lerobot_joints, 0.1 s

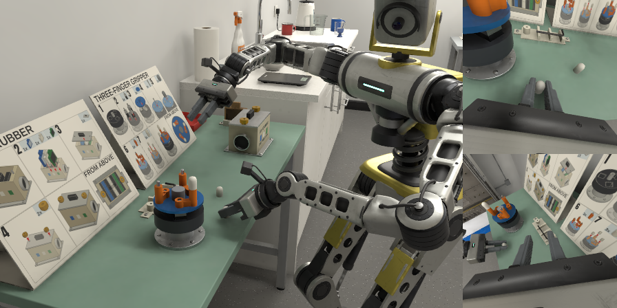R joints 109 88 -108 127 -111 38 26, 472 -286 205, 75 33 -57, 40 -92 0, 30. L joints 55 27 -82 100 -145 35 29, 482 -69 25, 47 -68 -56, -82 -57 0, 18. Torso joints 369. Base. Camera 908 828 603, -40 -83 -39, -90 43 1
{"right_j1.pos": 108.5, "right_j2.pos": 88.1, "right_j3.pos": -108.4, "right_j4.pos": 127.2, "right_j5.pos": -110.5, "right_j6.pos": 37.7, "right_j7.pos": 26.3, "right_grip.pos": 28, "left_j1.pos": 55.0, "left_j2.pos": 27.0, "left_j3.pos": -81.7, "left_j4.pos": 99.8, "left_j5.pos": -145.4, "left_j6.pos": 34.7, "left_j7.pos": 28.9, "left_grip.pos": 16, "t1.pos": 369.0, "forward.pos": 0.0, "left.pos": 0.0, "turn_left.pos": 0.0}

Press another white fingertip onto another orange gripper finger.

{"right_j1.pos": 108.6, "right_j2.pos": 88.1, "right_j3.pos": -108.3, "right_j4.pos": 127.2, "right_j5.pos": -110.4, "right_j6.pos": 37.8, "right_j7.pos": 26.3, "right_grip.pos": 28, "left_j1.pos": 56.9, "left_j2.pos": 29.7, "left_j3.pos": -81.1, "left_j4.pos": 104.6, "left_j5.pos": -143.7, "left_j6.pos": 37.2, "left_j7.pos": 29.7, "left_grip.pos": 0, "t1.pos": 368.5, "forward.pos": 0.0, "left.pos": 0.0, "turn_left.pos": 0.0}
